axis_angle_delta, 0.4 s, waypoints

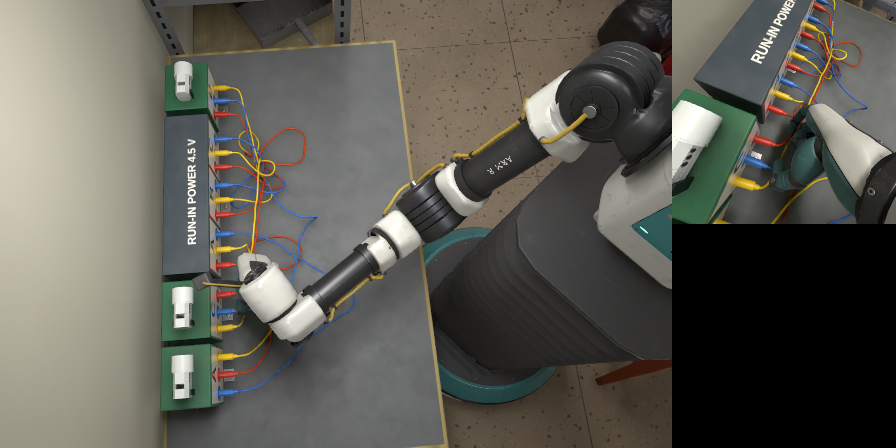R 497 -436 56, 46 1 -89, -63 -70 -34, 29, tips 16 17 108, 16 77 109, 6 44 74, -10 41 66, -21 39 59. Base. Camera 484 -182 1094, -20 -20 -96, -71 71 0

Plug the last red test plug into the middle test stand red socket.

position: -4.7 3.1 5.8; rotation: -0.56 0.47 0.68 12.3; gripper: 3.2; thumb: 0.0 -0.2 0.0; index: 0.0 0.2 0.0; middle: 0.0 0.0 0.0; ring: 0.0 0.0 0.0; little: 0.0 0.0 0.0
base: 0.0 0.0 0.0
